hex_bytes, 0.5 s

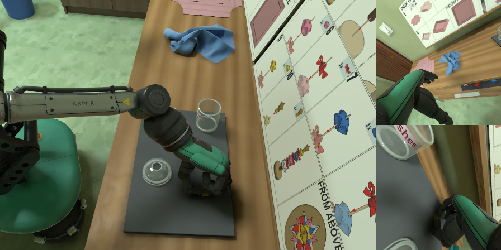R 70 526 263, 5 87 -50, 100 -2 7, 1, tips 18 34 106, 19 56 108, 6 45 66, -10 42 59, -22 40 53. L -208 331 766, 0 100 0, -94 0 -34, 96, tips 15 12 123, 21 -106 124, 4 -106 125, -13 -107 122, -28 -104 102. Camera 538, 5 76 64, 100 -6 0

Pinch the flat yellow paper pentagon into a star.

7C482478967280F555D8A7FA78180B7EC89B8048007F38388037EE82D7FD800819800800800800800800000800800800800800800800800800800800800800800800
